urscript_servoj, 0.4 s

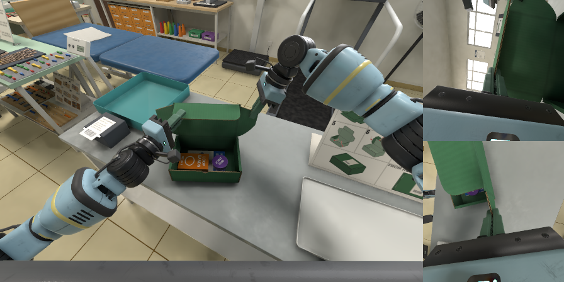R joints 102 27 -70 69 91 -88 -48, 610 -137 189, 0 35 -94, 100 -3 -2, 2. L joints 50 37 -47 117 -23 -26 -28, 566 92 222, 85 -52 9, 11 0 -99, 2. Torso joints 444. Base. Head 0 49. Camera 169 0 554, 66 0 -75, 0 -100 0
servoj([1.7739, 0.4688, -1.2136, 1.2038, 1.5906, -1.5370, -0.8315]) # right
rq_move(251) # right
servoj([0.8712, 0.6459, -0.8174, 2.0487, -0.3996, -0.4507, -0.4903]) # left
rq_move(250) # left
set_torso([0.444])
set_base([0.000, 0.000, 0.0000])
set_head([0.0015, 0.8517])

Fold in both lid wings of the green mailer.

servoj([1.7720, 0.4597, -1.2177, 1.1910, 1.5911, -1.5396, -0.8349]) # right
rq_move(254) # right
servoj([1.3114, 0.7697, -1.0360, 2.1247, 0.3877, -0.8360, -0.5471]) # left
rq_move(175) # left
set_base([0.000, 0.000, -0.0001])
set_head([-0.0008, 0.8510])
